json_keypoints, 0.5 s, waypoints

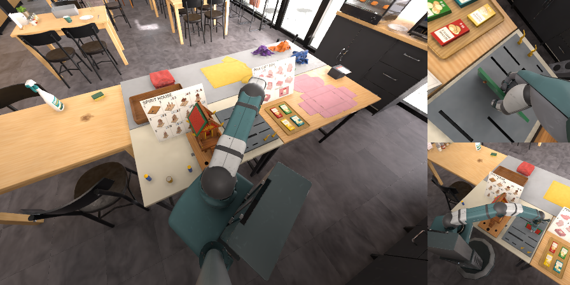R 268 -651 91, 56 -22 -80, -75 28 -60, 14, tips 16 45 122, 23 73 97, 5 75 102. Base. Head -51 58. Camera -16 119 864, 34 -41 -85, -77 -63 0
{"arm": {"points": [200.8, -625.3, 186.4, 281.1, -656.1, 101.0, 255.8, -646.6, 80.5], "thumb": [16.3, 45.1, 122.5], "index": [22.7, 72.9, 96.7], "middle": [4.8, 75.1, 102.0]}, "base": [0.0, 0.0, 0.000], "head": [-0.886, 1.012]}

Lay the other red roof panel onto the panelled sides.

{"arm": {"points": [200.5, -625.0, 186.9, 275.7, -654.1, 97.3, 260.8, -648.5, 85.3], "thumb": [20.5, 64.2, 112.1], "middle": [4.9, 75.2, 102.0]}, "head": [-0.885, 1.012]}
